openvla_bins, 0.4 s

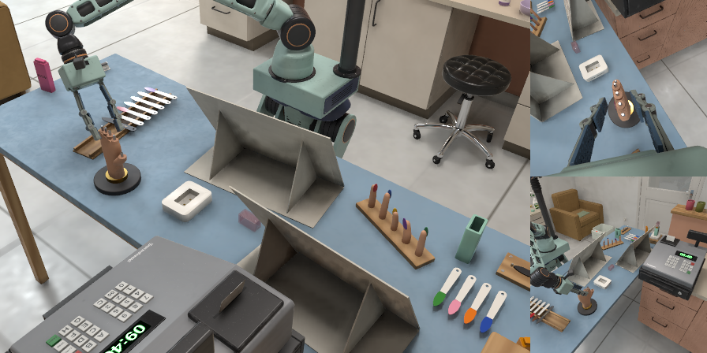R -417 -128 1410, 37 92 17, -76 40 -51, 52. Base. Camera 998, 2 -76 -65

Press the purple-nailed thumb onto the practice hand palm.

188 123 77 137 138 146 96 128 128 128
